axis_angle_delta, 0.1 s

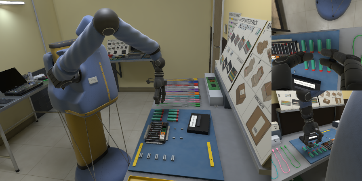R 592 109 894, 5 -19 -98, -27 94 -20, 18, tips 0 -21 159, 15 20 160, -15 19 159. Base. Camera 1243 -868 1454, -61 71 -36, 78 62 -10

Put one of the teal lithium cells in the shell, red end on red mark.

position: -1.3 1.8 -0.3; rotation: -0.10 0.00 1.00 4.5; gripper: 1.8; thumb: 0.0 0.0 0.0; index: 0.0 0.0 -0.1; middle: 0.0 0.0 0.0
base: 0.0 0.0 0.0
